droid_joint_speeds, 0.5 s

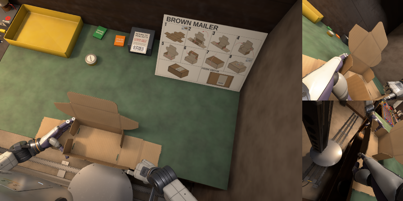R joints -17 72 -41 122 51 -39 -38, 205 -288 909, -4 -25 -97, 15 95 -26, 0, tips 27 83 87, 27 144 97, 5 41 64, -10 38 59, -21 37 54. L joints -28 20 -19 87 139 -44 -55, 274 55 931, 0 -100 -8, -100 0 -2, 96, tips -8 28 110, 26 -138 102, 5 -143 112, -16 -136 107, -31 -125 84. Torso joints 925. Base. Camera 208 -292 1871, 32 7 -94, 25 -97 1

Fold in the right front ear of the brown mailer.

[0.45, -0.34, -0.07, -0.11, 0.15, -0.50, -0.26, 1.00, 0.000, 0.000, 0.000, -0.010, 0.000, -0.002, 0.000, 0.000, 0.000, 0.000, 0.000, 0.000, 0.000, 0.000, 0.000, 0.00, 0.00, 0.00, 0.00, 0.00, 0.00, 0.00, 0.00, 0.000, 0.000, 0.000, 0.000, 0.000, 0.000, 0.000, 0.000, 0.000, 0.000, 0.000, 0.000, 0.000, 0.000, 0.000, 0.000, 0.000, 0.000, 0.000]
